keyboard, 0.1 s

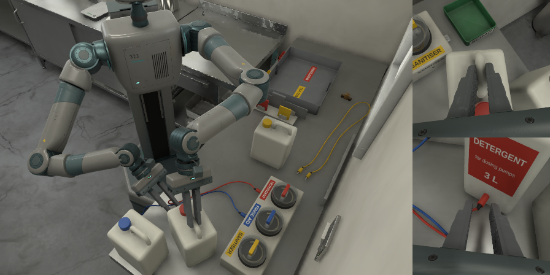R -124 1008 532, 61 65 -47, -60 -1 -80, 28. L -40 861 409, 8 84 -54, -85 -22 -47, 15. Base. Camera 1899, 0 75 66, 100 0 0

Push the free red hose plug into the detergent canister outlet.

L> x15
